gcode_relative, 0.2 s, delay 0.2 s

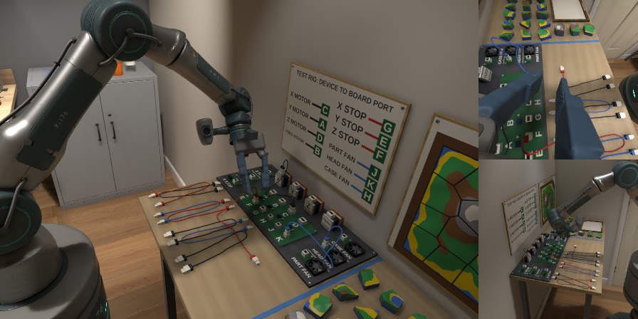R 535 192 145, 15 -67 -73, -99 -8 -13, 29. Base. Camera 431 -500 628, 9 87 -49, 100 -8 5

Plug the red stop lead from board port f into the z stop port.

G91 G1 X-2.6 Y-33.0 Z-28.6 A-8.8 B3.1 C6.4 S29.2
